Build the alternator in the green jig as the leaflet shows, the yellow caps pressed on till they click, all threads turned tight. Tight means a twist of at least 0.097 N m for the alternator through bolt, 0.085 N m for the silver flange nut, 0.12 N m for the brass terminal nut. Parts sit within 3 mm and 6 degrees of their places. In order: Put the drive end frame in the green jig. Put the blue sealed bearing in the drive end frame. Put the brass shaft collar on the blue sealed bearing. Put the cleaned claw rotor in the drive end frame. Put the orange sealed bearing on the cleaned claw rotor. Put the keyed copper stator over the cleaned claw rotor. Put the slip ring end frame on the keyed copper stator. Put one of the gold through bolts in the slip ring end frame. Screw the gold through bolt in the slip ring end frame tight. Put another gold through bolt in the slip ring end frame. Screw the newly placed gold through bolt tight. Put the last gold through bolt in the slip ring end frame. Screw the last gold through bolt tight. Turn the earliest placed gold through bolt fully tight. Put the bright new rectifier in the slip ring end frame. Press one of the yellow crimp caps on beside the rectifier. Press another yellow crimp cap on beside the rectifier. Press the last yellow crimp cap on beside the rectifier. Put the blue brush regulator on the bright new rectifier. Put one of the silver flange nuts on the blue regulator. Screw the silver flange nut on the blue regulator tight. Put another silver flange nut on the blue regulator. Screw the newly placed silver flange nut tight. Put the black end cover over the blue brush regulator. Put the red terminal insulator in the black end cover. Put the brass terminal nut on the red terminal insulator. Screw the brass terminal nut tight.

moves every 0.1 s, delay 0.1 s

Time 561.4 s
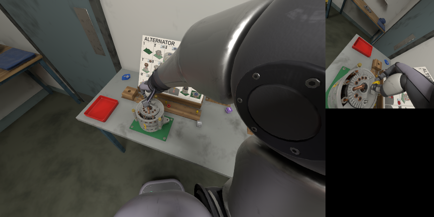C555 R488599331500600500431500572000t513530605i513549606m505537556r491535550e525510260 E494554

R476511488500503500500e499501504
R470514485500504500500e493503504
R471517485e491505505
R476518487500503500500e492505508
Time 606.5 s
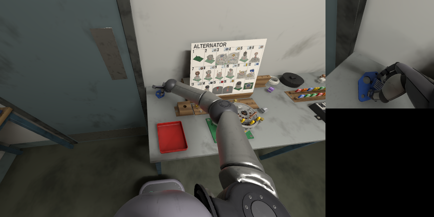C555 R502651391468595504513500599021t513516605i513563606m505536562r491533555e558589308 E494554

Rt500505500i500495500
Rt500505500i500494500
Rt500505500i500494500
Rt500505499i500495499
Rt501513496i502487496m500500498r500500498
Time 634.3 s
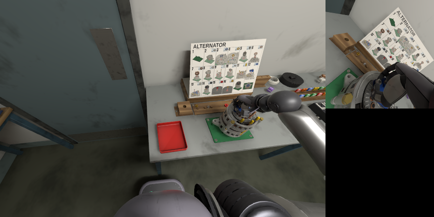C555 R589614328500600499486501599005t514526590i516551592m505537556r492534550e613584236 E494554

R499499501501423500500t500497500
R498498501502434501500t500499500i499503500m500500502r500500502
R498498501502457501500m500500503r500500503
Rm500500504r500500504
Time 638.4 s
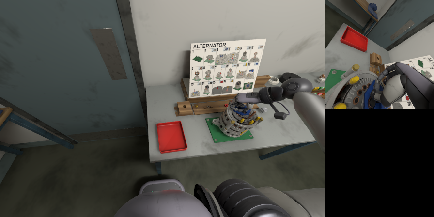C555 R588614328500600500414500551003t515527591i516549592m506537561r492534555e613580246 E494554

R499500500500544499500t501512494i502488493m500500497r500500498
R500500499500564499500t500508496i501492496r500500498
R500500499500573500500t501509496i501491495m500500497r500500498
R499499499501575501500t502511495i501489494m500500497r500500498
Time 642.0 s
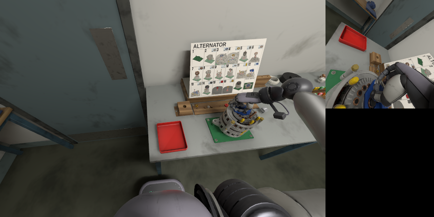C555 R588614328500600499415500553005t515526591i515550593m505537562r492533556e613579245 E494554

Rt501511494i502489493m500500497r500500497
R499500500500504500500t502514493i503488492
R499500500500524500500t501510495i502491494m500500497r500500498
R499500500500548500500t501512494i502489494m500500497r500500498
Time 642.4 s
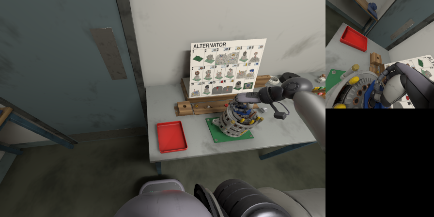C555 R588614328500600500415500553003t515527590i515549592m505537559r492534553e613579246 E494554

R500500499500566499500r500500498
R499500499501574500500t502514493i502487493m500500497r500500498
R499500499501576500500t503515492i502486491r500500498
R498499499502573500500t503514493i501487492
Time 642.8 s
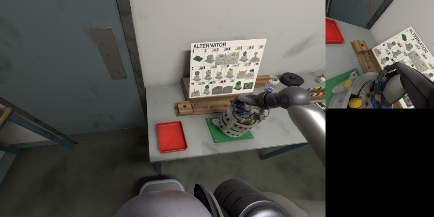C555 R589614328501600499469502595003t513527590i517549592m505537556r492534551e613583237 E494554

R498499499502538500500t501506498i500494497m500500501
R498500499501492500500t500499500i502500500r500500501
R498500499500453500500t500498500i501501500
R499500500499433500500t500496500i501503500
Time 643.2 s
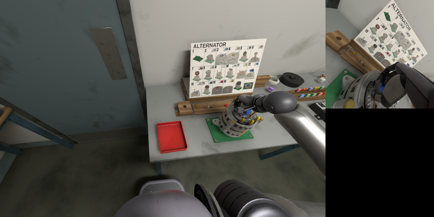C555 R588614328500600499502501600004t513527590i516550592m505537556r492534550e613583236 E494554

R499499501500426501500t500496500i501503499
R499499502501423501500t500498500
R498498502502436501500i500503500m500500501r500500501
R498498501502459501500i498502500m500500504r500500503
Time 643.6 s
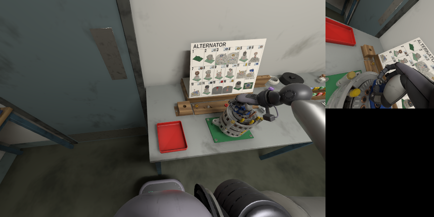C555 R588614328501600498430502571009t513523590i517553591m505537556r492534551e613582240 E494554

Rt501501500i498502500m500500505r500500503
Ri498501500r500500503
hold
R499499500m500500501
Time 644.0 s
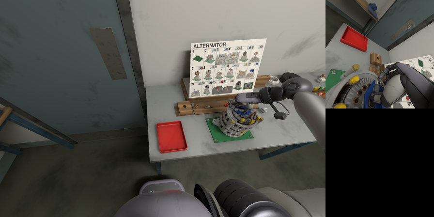C555 R588614328500600500414500551009t514524590i515555591m505537561r492534554e613579246 E494554

Rm500500501
hold
hold
R499499501
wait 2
R499500500
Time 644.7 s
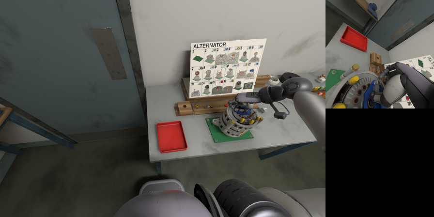C555 R588614329500600500414500551009t514524590i515555592m505537562r492534555e613579246 E494554

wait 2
R499500499500496500500
R499499499500493500500t500504500i500496500
R499499499500493500500i500495500
R499499499500495500500
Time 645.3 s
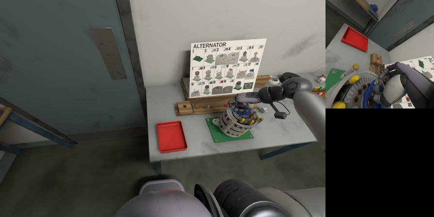C555 R588614329500600500413500549008t514525590i515554592m505537562r492534555e613579247 E494554

Rt500498500i501495500
Ri501495500
Rt500500499i500498499
Rt501506498i501495497m500500498r500500498
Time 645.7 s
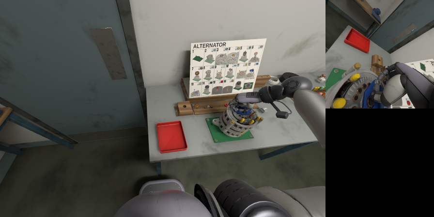C555 R588614328500600500411500545005t514525590i515549592m505537562r492534555e613578247 E494554

Rt501508497i501495496m500500497
R499500499500503500500t501508497i501493496r500500497
R499500499500520500500m500500497
R499499499500538499500m500500497r500500498
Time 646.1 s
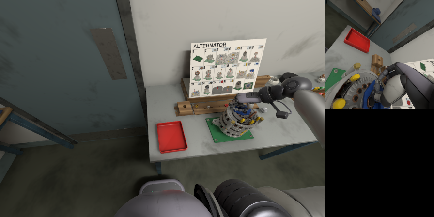C555 R588614328500600500411500546003t515527590i515549591m505537559r492534553e613578247 E494554

R500499499500553500500r500500498
R500499499500560500500t501508497i502491496m500500497r500500498
R500499499501562500500t501510496i502489495r500500498
R499499499501563500500t502511495i503488493m500500498r500501498
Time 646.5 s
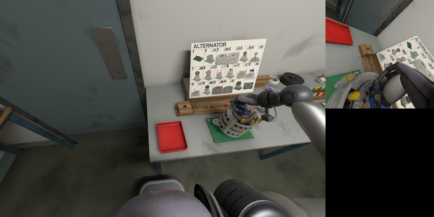C555 R589614328501600499449501586003t514527590i516549592m505537556r492534550e613582239 E494554

R499499499501563500500t502513494i502486492m500500498r500501498
R499499499502556500500t502510495i503489494
R499499499501520500500t501503498i501496498m500500501r500499500
R498500499501478500500t500499500i498501500r500499501
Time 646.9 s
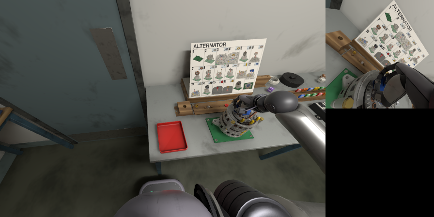C555 R589614328500600499513500599002t514528590i520548592m505537554r492535548e613582236 E494554

R497500500499445500500t500497500i494503500
R499500500500430500500t500496500i497503499r500500501
R500499501500425501500t500496500i499503499
R499498501501424501500t501502501i500499500m500500507r500500506
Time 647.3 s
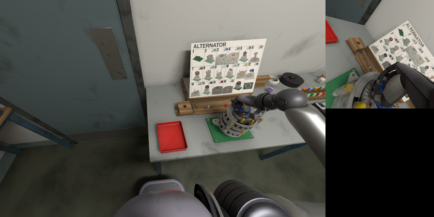C555 R588614328501600498461502592007t514525590i515552592m505537555r492534549e613582236 E494554

R498497502502441501500t501504501i500499500r500500506
R497497501502464501500i499500500
Rt501503500i500501500
Rt500501499i500497499
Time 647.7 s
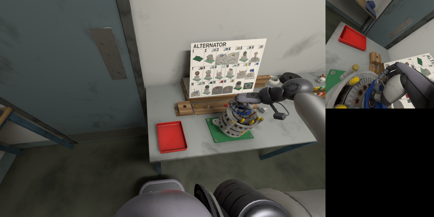C555 R588614328500600500415500553005t514527591i515552592m505537562r492534555e613579245 E494554

Rt501506496i502491496m500500498r500500498
Rt502512493i503486493m500500497
Rt502514492i503486492r500500497
R499500500500501499500m500500497
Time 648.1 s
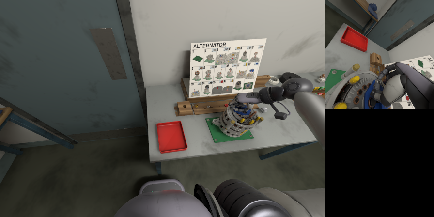C555 R588614328500600500414500551003t515528590i518549591m505537560r492534554e613579245 E494554

R499500499500520499500t502516492i500486492r500500498
R500500500500544499500t502516491m500500497r500500498
R500500500500564500500r500500498
R500501500500573501500
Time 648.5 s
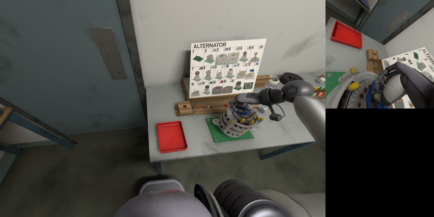C555 R588614328501600500430501571003t515528591i516549591m505537557r492534551e613580242 E494554

R500500499501575501500m500500498r500500498
R500500499501576501500t502515492i503486492m500500498
R499500499502547500500t501507496i501493496m500500499r500500499
R499500499501502500500t500499500i501500500m500500501r500500501
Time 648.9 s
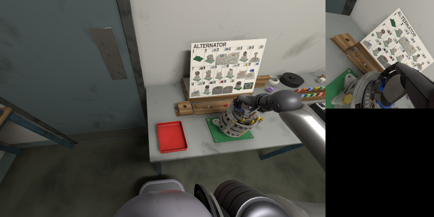C555 R589614328500600498504502600003t515528591i515550592m505537555r492534549e613582235 E494554

R499501499501460500500t500498500i500501500e499506495
R499500500500436500500t500497500i500503500
R499499501500427500500t500496500i500503500
R499499501501423501500
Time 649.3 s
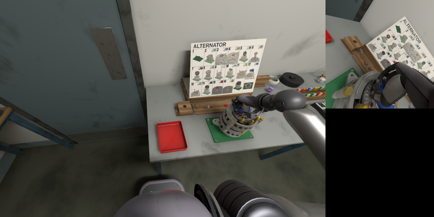C555 R588614328501600498469502595006t515526590i515552592m505537556r492534550e613583235 E494554

R498498501501432501500t500505500i499500500m500500507r500500505
R498498501502454501500t500505500
hold
R498498500t500498499i500499499r500500502
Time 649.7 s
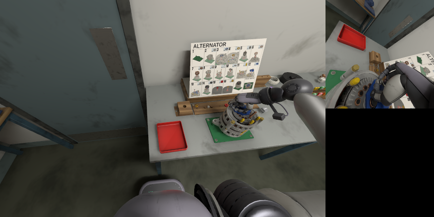C555 R588614328500600500416500554005t515527591i515553592m505536562r492534554e613579244 E494554

Rt500503497i501494497m500500499r500500499
Rt501509495i502489495m500500497r500500498
Rt502514492i503486492
Rt501512494i502490495m500500497r500500498
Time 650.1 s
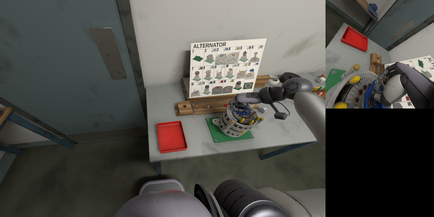C555 R588614328500600500414500551003t515527590i515550590m505537561r492534554e613579246 E494554

R499500500500511500500t501513494i502489495m500500497r500500498
R499500500499534500500r500500498
R500501500499557500500t501514493i502488493m500500497r500500498
R500501500500571500500t502515492i503487492r500500498
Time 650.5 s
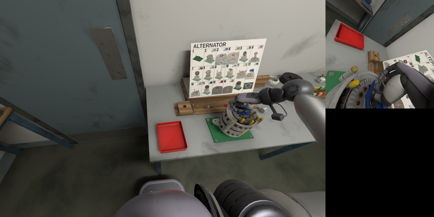C555 R588614328501600500425501566003t514528590i515550591m505537557r492534551e613580244 E494554

R499501499501575500500m500500497r500500498
R499500499502576500500t503515492i499486492r500501498
R500500500502562500500t502510495i501490495r500500499
R500500500502520501500t500502499i502496498m500500501r500500501
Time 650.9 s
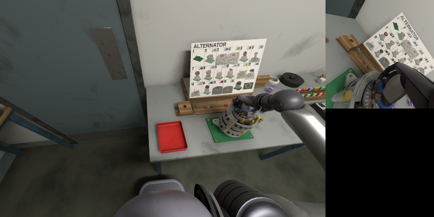C555 R589614328501600499496501600002t514528590i515550591m505537554r492534549e613582235 E494554

R499500500501476501500t500499500i502500500
R499500500500443500500t500497500i502502500
R499500500500430500500t500497500i501503500m500500501
R499499501501424500500
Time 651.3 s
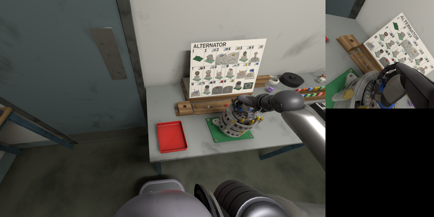C555 R588614328500600499476501597005t514527590i518551591m505537555r492534550e613582235 E494554

R498498502501426501500t501504500i498498500m500500507r500500505
R498497502502445501500t501504501i498496501
R497498501501468501500
R498498500t500499500i499500500
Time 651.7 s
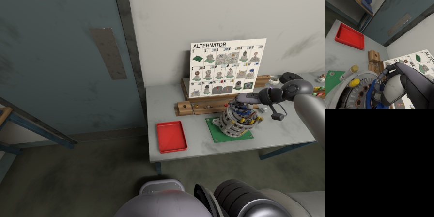C555 R588614328500600500417500556003t514527591i516551592m505536561r492534554e613579244 E494554

Rt500505496i500495496m500500499
Rt501512493i502490493m500500497r500500497
R499500500500504500500t501514493i502488493
R499500500500525499500t501511495i502491495m500500497
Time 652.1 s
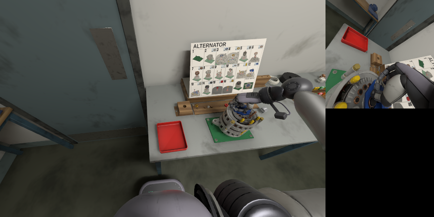C555 R588614328500600500414500551003t515528590i516550591m505537560r492534554e613578246 E494554

R499500500500549499500t501509496i501492496m500500497r500500498
R500500500500567499500t501507497i501494497r500500498
R500500499501574500500t501509495i501492496m500500497r500500498
R499500499502575500500t502511494i502490495r500500498
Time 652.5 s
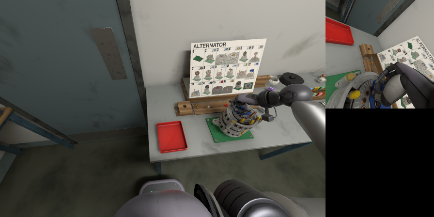C555 R589614328501600499450502586003t514528590i515550591m505537557r492534551e613581239 E494554

R499499499502572501500t501510495i502491495m500500498
R499499500502538501500t500504498i500496498m500500501
R498499500501493500500t500499500i499500500r500500501
R499500500500453500500t500498500i499502500
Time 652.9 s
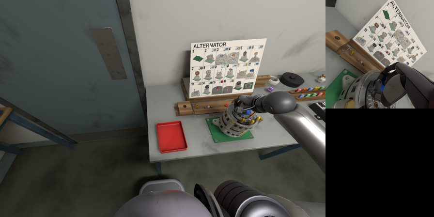C555 R588614328500600500513500599003t514528590i516550591m505537556r492534549e613581236 E494554

R499500500500433500500t500496500i499503500
R499499501500426500500t500497500
R499498502501423500500
R498498502501436501500i500501500
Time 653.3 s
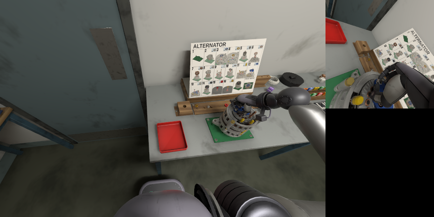C555 R588614328501600498446502584007t514525590i515553591m505537557r492534550e613581237 E494554

R498498501501459501500i500501500m500500503r500500502
R498498500501481501500i500501500m500500504r500500504
Rm500500504
Ri500501500m500500503r500500503
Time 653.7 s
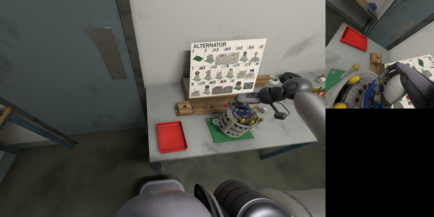C555 R588614328500600500414500551008t514525590i515554591m505536560r492534553e613578245 E494554

hold
R499500500500499500500
R498500500500492500500
R498500500500487500500t501504500i501495500
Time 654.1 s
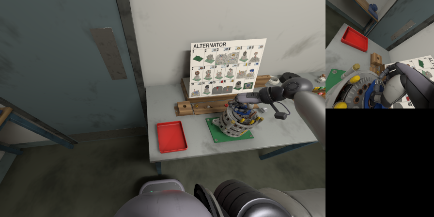C555 R588614328500600500414500550009t514525590i515555591m505536562r492534555e613578246 E494554

R498500501500488500500
Ri500495500
Rt500498500i500495500
Ri500495500
